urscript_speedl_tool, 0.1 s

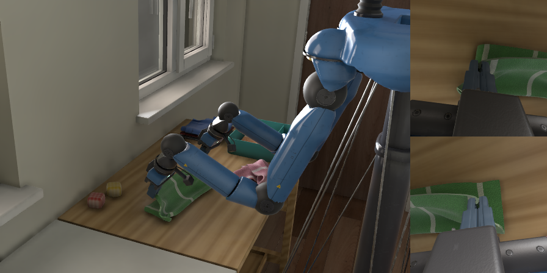R 10 778 1632, -44 89 10, 47 13 87, 4. L -136 779 1377, -30 89 33, 52 -14 84, 4. Base. Camera 875, 2 39 92, 100 -4 0

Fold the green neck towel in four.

speedl(in_tool([-0.059, -0.008, -0.056, 0.02, 0.12, -0.05]), a=5) # right
rq_move(248) # right
speedl(in_tool([-0.062, 0.005, -0.060, 0.00, 0.08, 0.05]), a=5) # left
rq_move(249) # left
set_base([0.000, 0.000, 0.00])
